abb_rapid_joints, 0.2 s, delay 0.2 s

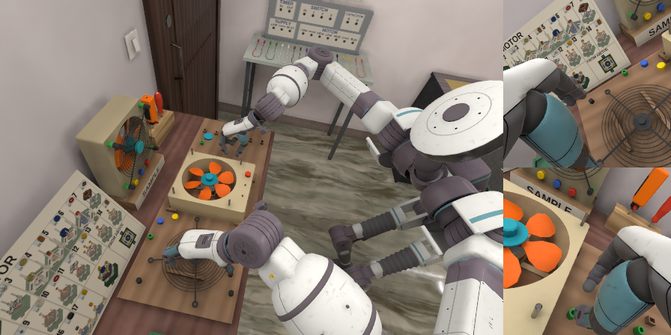R joints 144 69 -103 122 62 -75 81, 720 -319 915, 4 10 -99, 93 -36 0, 9, tips 22 37 152, 24 79 153, 9 54 90. L joints 133 45 -79 94 77 -72 30, 862 164 1018, 1 0 -100, -94 34 0, 119, tips 22 14 152, 30 -130 154, 6 -130 154. Torso joints 270. Base. Camera 860 443 1697, -20 -64 -74, -98 17 11
T_ROB_R: MoveAbsJ [144.2,69.0,-102.8,122.1,62.1,-75.2,80.5], vmax, fine, tool0;
T_ROB_R: g_MoveTo 9.4;
T_ROB_R: Set_thumb [22.2,37.0,151.8];
T_ROB_R: Set_index [23.6,79.4,153.4];
T_ROB_R: Set_middle [8.7,54.2,90.1];
T_ROB_L: MoveAbsJ [132.8,45.4,-79.1,94.2,77.1,-72.4,30.3], vmax, fine, tool0;
T_ROB_L: g_MoveTo 119.0;
T_ROB_L: Set_thumb [21.5,13.6,151.9];
T_ROB_L: Set_index [29.9,-129.7,153.6];
T_ROB_L: Set_middle [5.8,-130.2,154.5];
Set_torso [269.9];
Set_base [0.0,0.0,0.0];

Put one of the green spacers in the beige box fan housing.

T_ROB_R: MoveAbsJ [140.0,70.9,-103.3,123.0,58.4,-71.0,81.6], vmax, fine, tool0;
T_ROB_R: g_MoveTo 13.7;
T_ROB_R: Set_thumb [21.3,33.8,153.6];
T_ROB_R: Set_index [22.9,82.4,154.9];
T_ROB_R: Set_middle [8.7,54.2,92.7];
Set_base [0.1,0.0,0.0];
